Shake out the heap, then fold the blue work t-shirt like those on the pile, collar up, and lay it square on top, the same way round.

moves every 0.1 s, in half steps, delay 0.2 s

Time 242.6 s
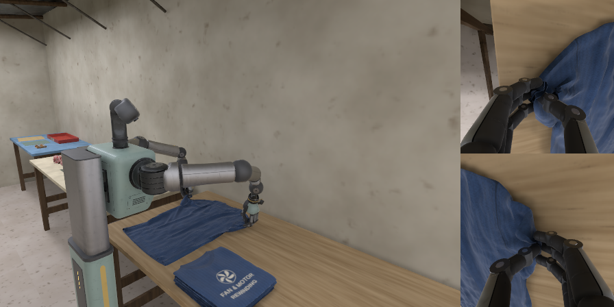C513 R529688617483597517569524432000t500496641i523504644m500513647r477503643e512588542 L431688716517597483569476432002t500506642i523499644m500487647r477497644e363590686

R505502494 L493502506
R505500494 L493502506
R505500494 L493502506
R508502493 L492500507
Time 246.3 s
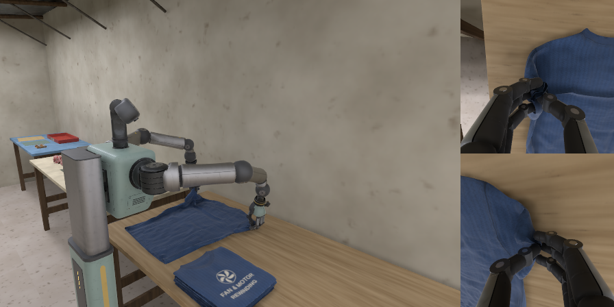C513 R537688612483597517569524432000t500496641i523504644m500513647r477503643e513588540 L447669701509599509571500429002t500506642i523499643m500486647r477498644e371577683

L537504458511500505500r500502500e558488476
L535510459512500503500e557484474
L536516462512500503500e555494473
L533522462512498503500
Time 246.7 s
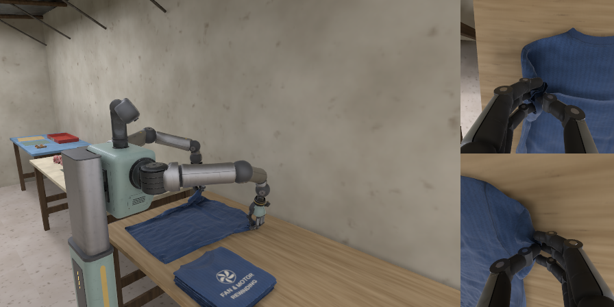C513 R537688612483597517569524432000t500496641i523504644m500513647r477503643e513588540 L456669693506598517571508430002t500506642i523499644m500486647r477498644e382574678

L535524463510498502500
L533526462510500502500
L533526462510500502500
L532528464509500504500
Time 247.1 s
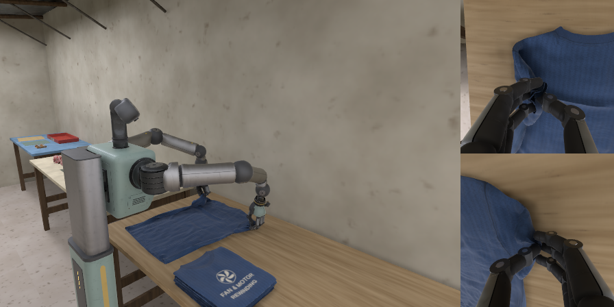C513 R537688612483597517569524432000t500496641i523504644m500513647r477503643e513588540 L463674685503597525571515431002t500505642i523499644m500486647r477498644e394577672

L531532466509500504500
L530532470510498502500
L528536469510498502500
L527536471509500504500
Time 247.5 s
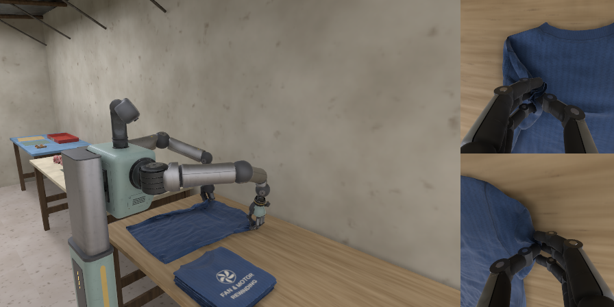C513 R537688612483597517569524432000t500496641i523504644m500513647r477503643e513588540 L471680678500595532571522433002t500505642i523499644m500486647r477498644e405581664

L522532477507500503500i500501500
L515524483
L506512492502500501500r500502499
hold
